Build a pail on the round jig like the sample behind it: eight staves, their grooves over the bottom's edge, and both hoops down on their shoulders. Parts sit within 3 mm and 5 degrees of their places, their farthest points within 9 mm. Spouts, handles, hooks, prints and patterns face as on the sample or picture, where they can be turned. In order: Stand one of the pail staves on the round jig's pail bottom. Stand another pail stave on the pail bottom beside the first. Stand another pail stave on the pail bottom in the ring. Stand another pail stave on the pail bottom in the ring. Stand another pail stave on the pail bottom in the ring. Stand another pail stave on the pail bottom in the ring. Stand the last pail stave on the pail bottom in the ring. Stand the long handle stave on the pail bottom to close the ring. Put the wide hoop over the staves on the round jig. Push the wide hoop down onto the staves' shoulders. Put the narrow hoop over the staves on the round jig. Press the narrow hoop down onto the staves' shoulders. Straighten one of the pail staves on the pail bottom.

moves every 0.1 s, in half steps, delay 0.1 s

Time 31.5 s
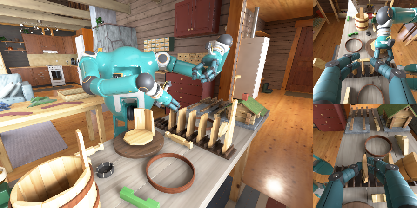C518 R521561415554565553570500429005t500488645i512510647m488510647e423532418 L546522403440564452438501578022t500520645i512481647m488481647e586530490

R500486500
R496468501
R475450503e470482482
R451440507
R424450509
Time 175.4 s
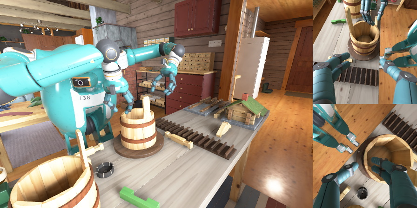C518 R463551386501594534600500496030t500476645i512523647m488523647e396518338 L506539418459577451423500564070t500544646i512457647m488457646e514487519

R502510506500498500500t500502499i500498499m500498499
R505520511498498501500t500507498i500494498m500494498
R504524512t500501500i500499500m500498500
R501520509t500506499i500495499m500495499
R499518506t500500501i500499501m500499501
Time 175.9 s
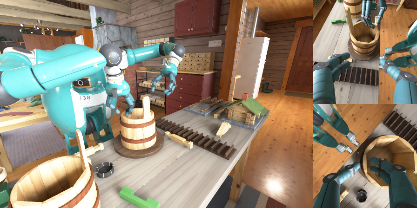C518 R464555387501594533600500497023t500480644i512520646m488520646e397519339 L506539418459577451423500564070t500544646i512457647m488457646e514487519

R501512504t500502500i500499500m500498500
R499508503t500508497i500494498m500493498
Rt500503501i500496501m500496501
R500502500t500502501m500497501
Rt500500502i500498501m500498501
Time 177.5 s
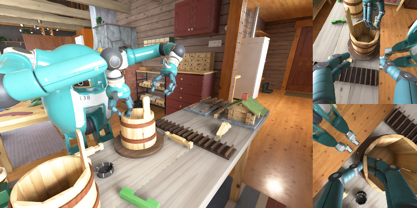C518 R464557388501595532600500498005t500489645i512511646m488511646e397521340 L506539418459577451423500564070t500544646i512457647m488457646e514487519

hold
hold
R500498500
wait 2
R500498500498500501500
Rt500526485i500479490m500478489
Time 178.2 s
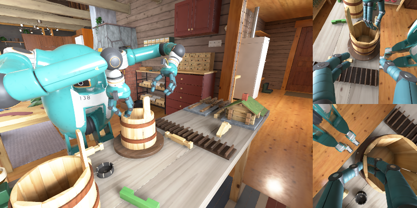C518 R464557388501595532600500498005t500489645i512511646m488511646e397521340 L506539418459577451423500564070t500544646i512457647m488457646e514487519

R500498500496500501500t500528483i500478489m500476488
hold
Ri500478489
Rt500522488i500483492m500482491
R500500500t500508497i500494498m500494498
Rt500499500i500501500m500501500
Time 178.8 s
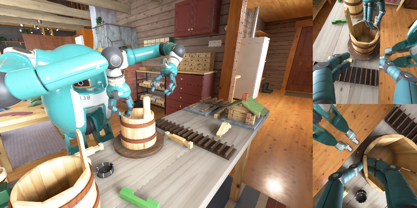C518 R464557388500595530600500498004t500489645i512510646m488510646e398520340 L506539418459577451423500564070t500544646i512457647m488457646e514487519

Rt500498500i500502500m500502500
Rt500497500i500503500m500503500
Rt500497500i500504500m500504500
Rt500493500i500507500m500507500
hold
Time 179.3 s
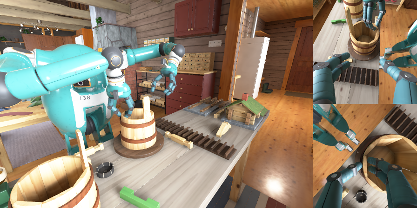C518 R464557388500595530600500498013t500484645i512515646m488515647e398520340 L506539418459577451423500564070t500544646i512457647m488457646e514487519

Rt500496500
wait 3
Rt500496500i500504500m500504500
R498492497t500489500i500511500m500511500
R498480494
R499464488502500499500
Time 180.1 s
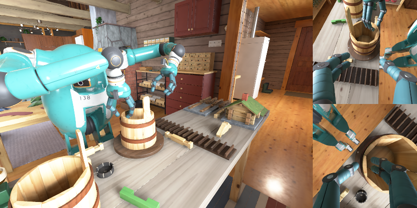C518 R464556388500595530600500498031t500475646i512523647m488524647e398520340 L506539418459577451423500564070t500544646i512457647m488457646e514487519

R499452481502502499500
R489446474506508498500t500492500i500508500m500508500
R477448467512516496500i500508500
R465462461519524496500
R460472460521528495500e424508465
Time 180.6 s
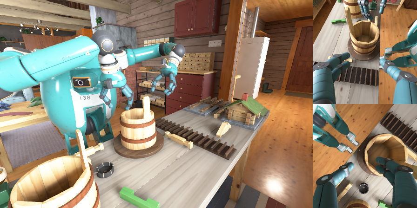C518 R462544382504594534600499492054t500464646i512535647m488535647e394515336 L506539418459577451423500564070t500544646i512457647m488457646e514487519

R457480459523530494500
R457482462523530494500
R458482464523530494500
R463486467521526495500
R474490477515518497500
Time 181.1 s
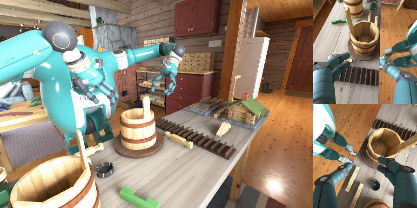C518 R451538372520584549594498465059t500461645i512538646m488537647e372518329 L506539418459577451423500564070t500544646i512457647m488457646e514487519

R485494486509512499500
R493496493504506499500
hold
R499500498502502499500
R499500498
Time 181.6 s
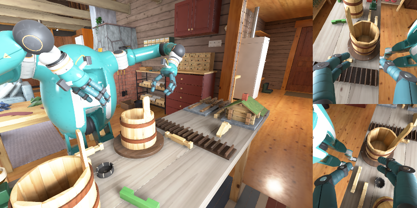C518 R447536368527580554589500455059t500461645i512538646m488537647e363520328 L506539418459577451423500564070t500544646i512457647m488457646e514487519

R499500498500500500500
hold
hold
hold
hold
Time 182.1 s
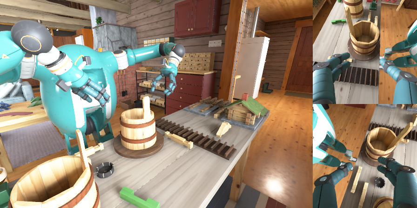C518 R447536368528580554589500455059t500461645i512538646m488537647e363520327 L506539418459577451423500564070t500544646i512457647m488457646e514487519

hold
hold
hold
hold
hold
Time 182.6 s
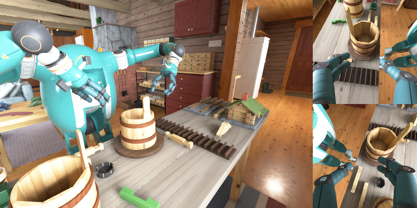C518 R447536368528580554589500455059t500461645i512538646m488537647e363520327 L506539418459577451423500564070t500544646i512457647m488457646e514487519

done
